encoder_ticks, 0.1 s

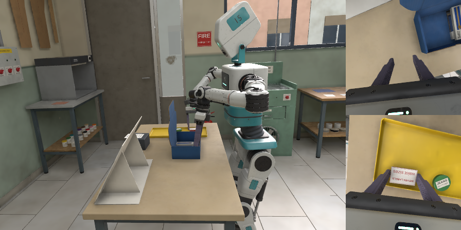R joints 93 80 -123 127 -102 58 -40, 310 -299 820, 1 17 -98, 100 -4 0, 82. L joints 88 78 -90 138 -98 82 45, 345 280 947, 17 -5 -99, -26 -97 0, 60. Torso joints 385. Base. Camera 448 1474 1427, 1 -96 -27, -100 0 -5
3103,2954,651,3492,890,2709,1596,82,3054,2936,1022,3615,928,2982,2563,60,385,0,0,2048

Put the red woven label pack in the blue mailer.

3103,2954,651,3492,890,2709,1596,81,3054,2937,1022,3615,928,2982,2563,60,385,0,0,2048
